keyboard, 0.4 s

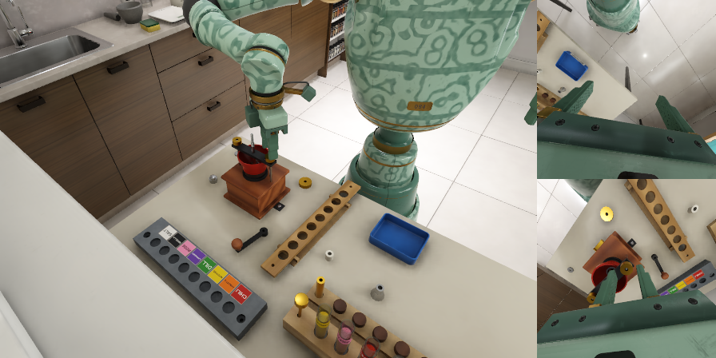R -15 468 584, 0 100 1, 32 1 -95, 35. L 519 347 492, 1 100 0, 99 -1 -13, 110. Base. Camera 654, -3 70 72, 100 4 0

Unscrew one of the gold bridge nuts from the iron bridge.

R> a1 f5 w1 e1
